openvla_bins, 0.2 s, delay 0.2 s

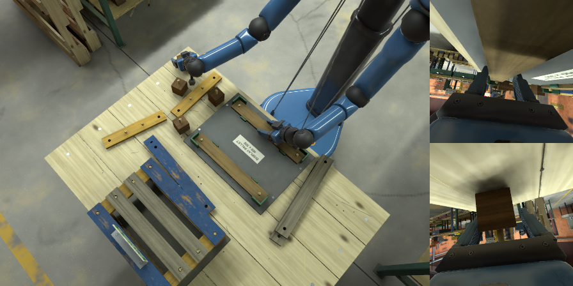R -157 -410 1569, -34 -41 85, -90 39 -17, 81. L 222 -69 1441, -54 -24 81, -71 65 -28, 53. Base. Camera 1328, 0 -39 -92

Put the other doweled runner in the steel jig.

128 128 128 128 128 128 85 128 128 128 128 128 128 220 128 128 128
